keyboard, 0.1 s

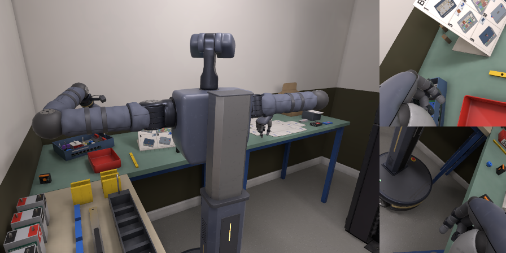R 466 457 1265, 10 99 7, -86 13 -49, 18, tips 15 24 124, 15 70 125, 7 44 73, -10 40 66, -21 39 60. L -460 346 1059, -7 100 1, -22 -1 -98, 36, tips 15 -9 125, 15 -77 125, 6 -44 75, -10 -40 66, -21 -39 59. Base. Camera 547, 0 31 95, 100 -1 0

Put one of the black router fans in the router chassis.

L> a19 r1 s21 q3 j1 x10 thumb 0 -2 0
